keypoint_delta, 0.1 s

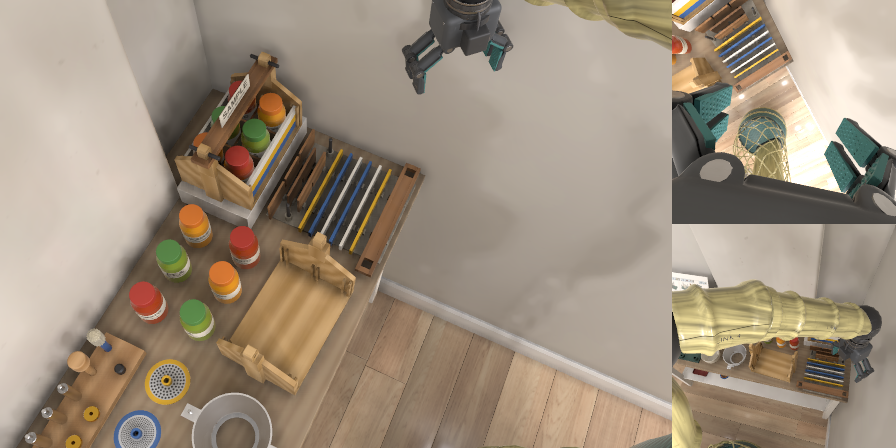R 208 760 631, 8 100 3, 94 -8 32, 112. Camera 2003, 3 90 43, 100 -4 0

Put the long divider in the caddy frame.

R451507517487499519506502483
